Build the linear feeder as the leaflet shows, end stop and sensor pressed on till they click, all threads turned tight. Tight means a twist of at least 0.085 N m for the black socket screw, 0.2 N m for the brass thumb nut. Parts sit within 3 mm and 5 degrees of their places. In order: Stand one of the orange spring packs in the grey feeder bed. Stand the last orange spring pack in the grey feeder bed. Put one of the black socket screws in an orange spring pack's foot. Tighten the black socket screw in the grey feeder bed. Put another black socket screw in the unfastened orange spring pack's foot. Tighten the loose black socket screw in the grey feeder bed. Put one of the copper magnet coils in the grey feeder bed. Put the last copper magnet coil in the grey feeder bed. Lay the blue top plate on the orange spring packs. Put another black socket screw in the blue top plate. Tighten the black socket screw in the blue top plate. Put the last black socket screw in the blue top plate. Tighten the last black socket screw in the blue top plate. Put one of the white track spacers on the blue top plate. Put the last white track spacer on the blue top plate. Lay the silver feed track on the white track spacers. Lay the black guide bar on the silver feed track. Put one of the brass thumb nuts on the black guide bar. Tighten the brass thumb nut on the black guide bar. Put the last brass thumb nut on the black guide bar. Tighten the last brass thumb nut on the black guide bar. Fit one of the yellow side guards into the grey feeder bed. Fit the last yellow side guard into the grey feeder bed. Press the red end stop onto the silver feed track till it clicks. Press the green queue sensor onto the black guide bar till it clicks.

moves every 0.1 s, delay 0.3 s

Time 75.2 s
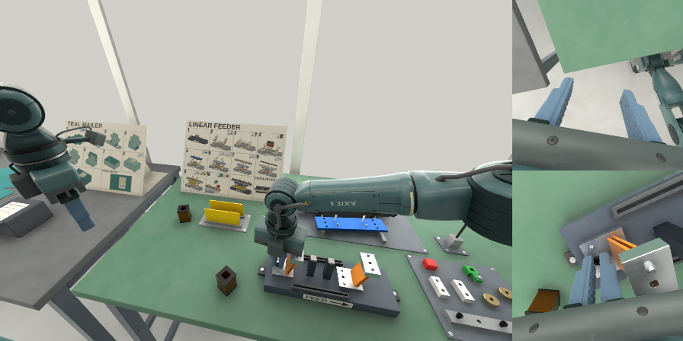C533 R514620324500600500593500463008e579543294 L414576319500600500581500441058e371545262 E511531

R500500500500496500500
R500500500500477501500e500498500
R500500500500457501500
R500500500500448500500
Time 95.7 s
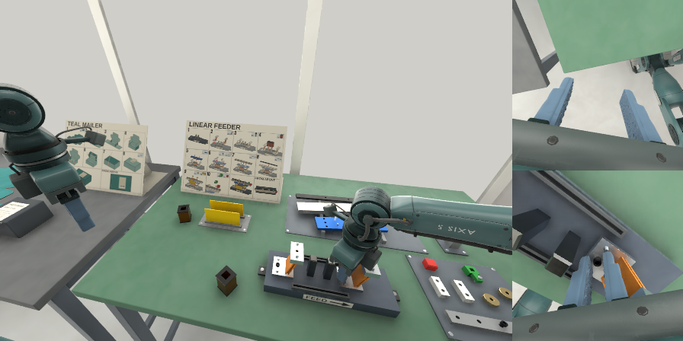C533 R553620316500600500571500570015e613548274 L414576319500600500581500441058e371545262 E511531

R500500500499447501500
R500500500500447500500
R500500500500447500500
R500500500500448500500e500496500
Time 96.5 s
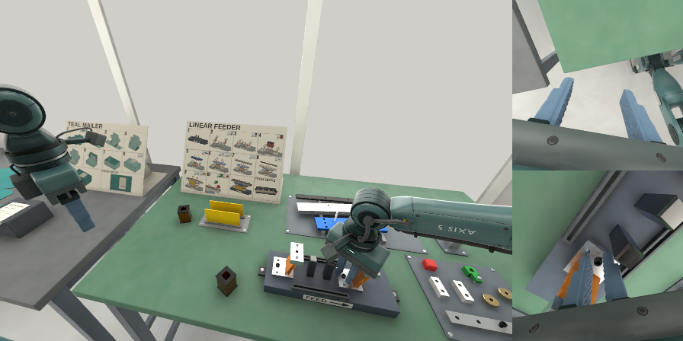C533 R553621316500600500427500568015e613547274 L414577319500600500581500441058e371546262 E511531

R500500500500447500500e500497500
R500500500500447501500
R500500500500450501500
R500500500500462500500
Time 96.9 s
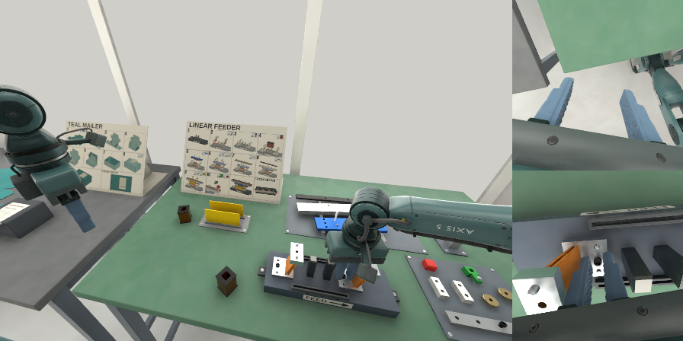C533 R553621316500600500400500494015e613547274 L414577319500600500581500441058e371546262 E511531

R500499500500476500500
R500500500500488500500
R500500500
hold
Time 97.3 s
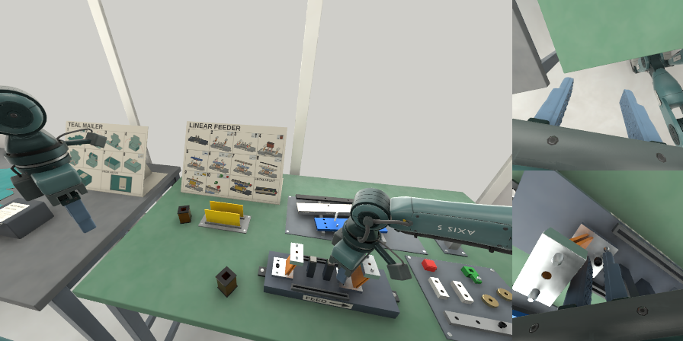C533 R553621316500600500424500435015e613547274 L414577319500600500581500441058e371546262 E511531

R500500500500500500485
hold
hold
R500500500
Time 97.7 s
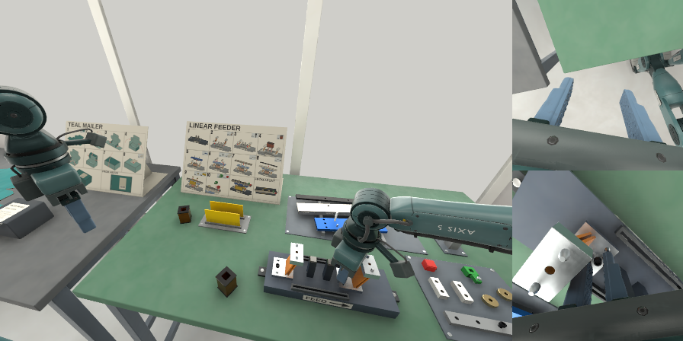C533 R553621316500600500429500430014e613547274 L414577319500600500581500441058e371546262 E511531

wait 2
R500500500500523499500
R500500500500546499500e499498501
R500500500500553500500
R500500500500554500500
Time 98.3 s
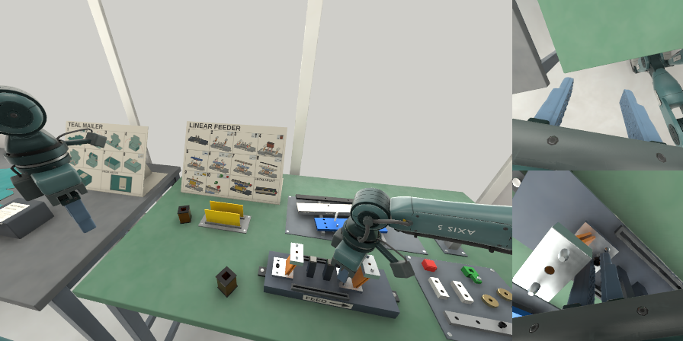C533 R553621316500600500426500433009e613547274 L414577319500600500581500441058e371546262 E511531

R500500500500555500500
R500500500500555500500e500499500 Le500501500
R500500500500554500500
R500500500500554499500
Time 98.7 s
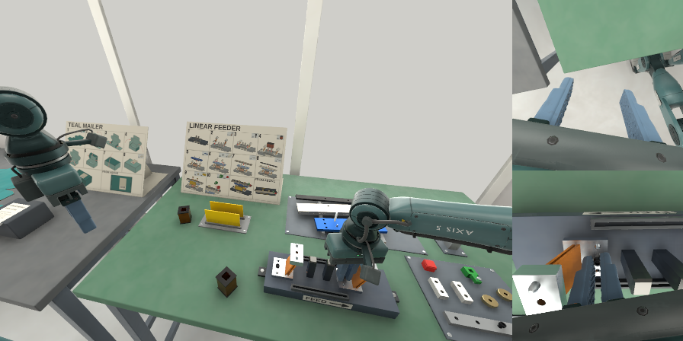C533 R553621316500600500400500508009e613547274 L414577319500600500580500441058e371546262 E511531

R500500500500554499500
R500500500501554500500
R500500500501554500500e501500500
R500500500500554500500
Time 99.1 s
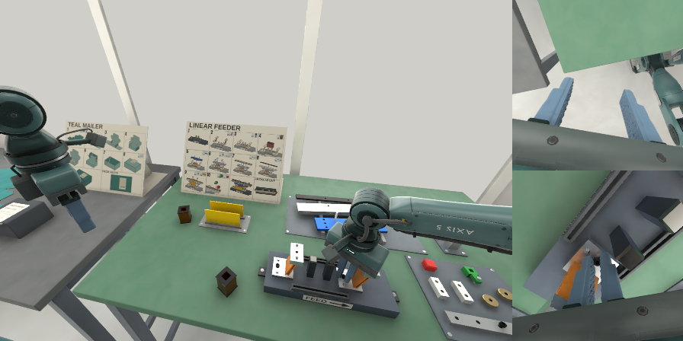C533 R553621316500600500438500579009e613547274 L414577318500600500581500441058e371546262 E511531

R500500500500555500500
R500500500500554499500
R500500500500554499500e500500501
R500500500500554500500
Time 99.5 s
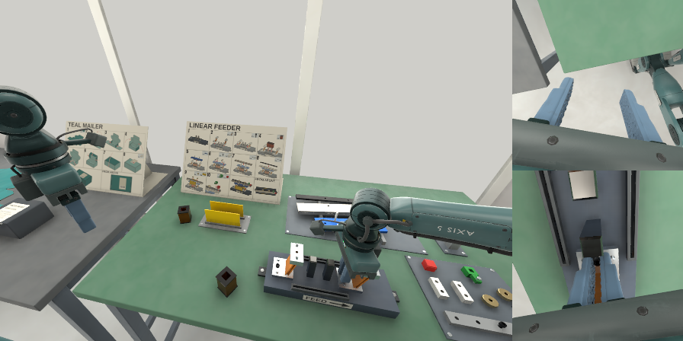C533 R553621316500600500516500599009e613548274 L414577319500600500581500441058e371546262 E511531

R500500500500554500500
R500500500500554499500
R500500500500555499500e498499502
R500500500500555499500
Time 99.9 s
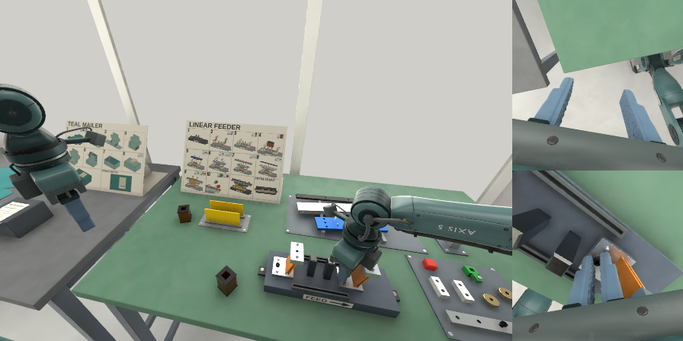C533 R553620316499600500584501555009e613548274 L414576319500600500581500441058e371545262 E511531

R500500500500554500500
R500500500500554500500
R500500500500554499500
R500500500500554499500e499500501
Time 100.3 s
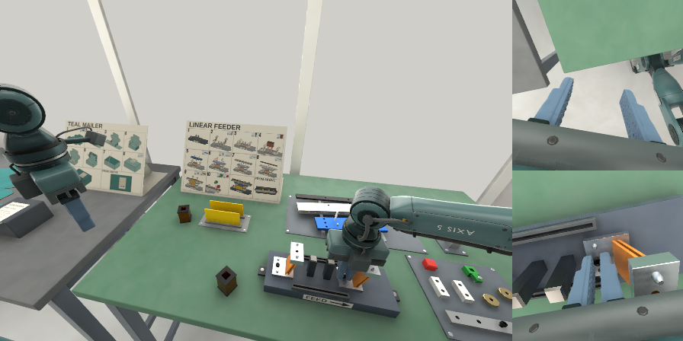C533 R553620316500600500597500475009e613548274 L414576319500600500581500441058e371545262 E511531

R500500500500554499500
R500500500500554499500
R500500500500554500500
R500499500500551500500e500499500
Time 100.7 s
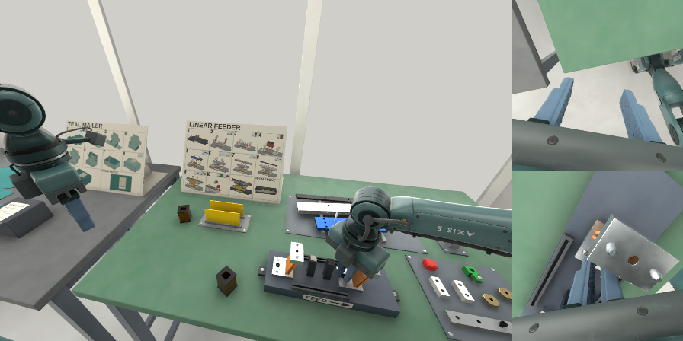C533 R553620316500600500547500412009e613549274 L414576319500600500580500441058e371545262 E511531

R500499500500532499500
R500499500500511499510
R500499500500501500506
hold
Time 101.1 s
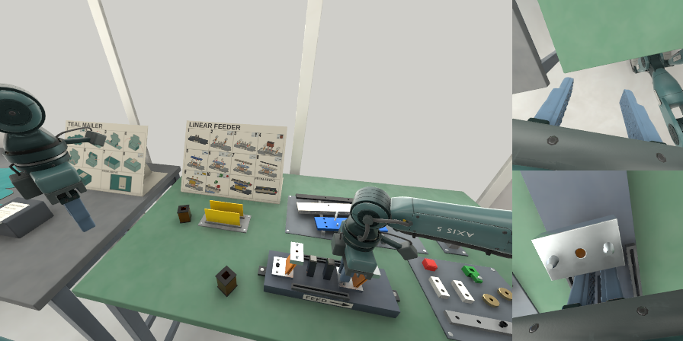C533 R553620316500600500474500403009e613550273 L414576319500600500581500441058e371545262 E511531

hold
R500501500500496500500
R500501500500478500500
R500500499500458500500
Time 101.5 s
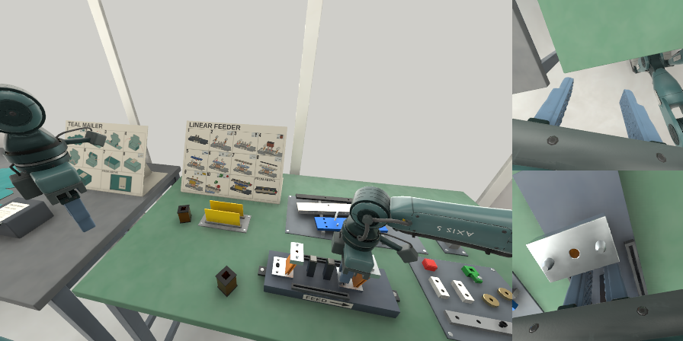C533 R553620316500600500470500405015e613550274 L414576319500600500581500441058e371545262 E511531

R500500499500449500500
R500500500500447501500
R500500501499447501500e499497501
R500500500500447500500
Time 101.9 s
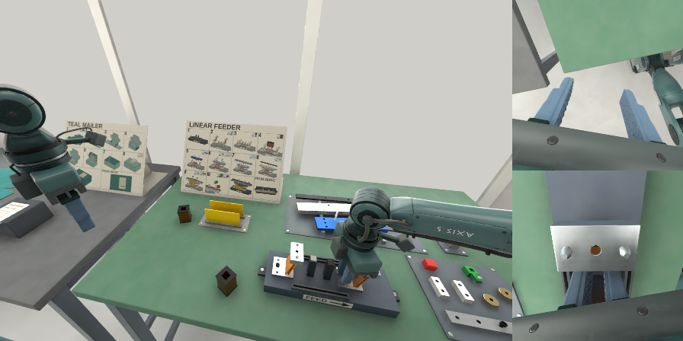C533 R553620316500600500513500401015e613550274 L414576319500600500581500441058e371545262 E511531

R500500500500448500500
R500500500500447500500
R500500500500447500500
R500500500500447501500e500495501
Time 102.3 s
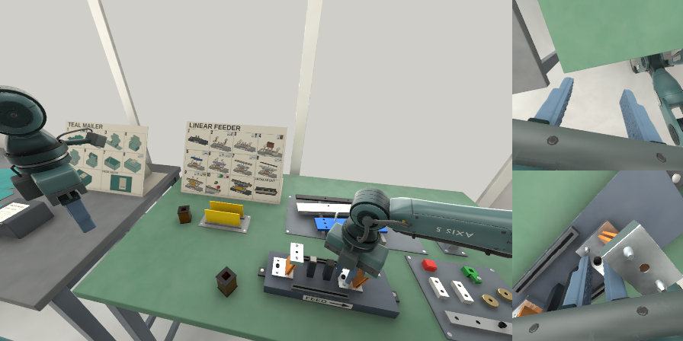C533 R553621316500600500581500441015e613550274 L414577319500600500581500441058e371545262 E511531

R500500500500447501500
R500499500500447500500
R500499500500447500500
R500500500500447500500
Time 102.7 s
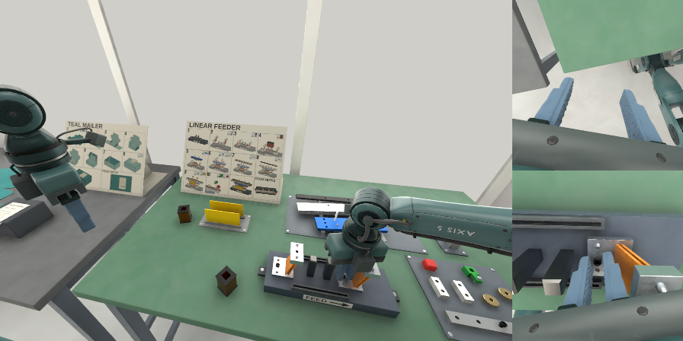C533 R553620316500600500599500517015e613548274 L414576318500600500581500441058e371545262 E511531

R500500500499447500500
R500500500499447500500e498497501
R500500500500447501500
R500500500500447501500
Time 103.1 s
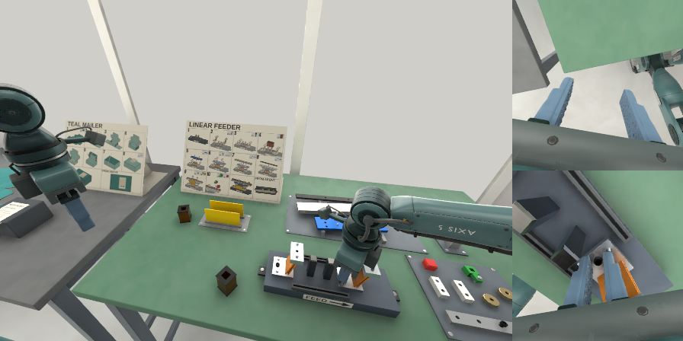C533 R553620316500600500556500583015e613548274 L414576319500600500581500441058e371545262 E511531

R500501500500447500500
R500500500500447500500e500497500
R500500500500447500500
R500500500500447500500
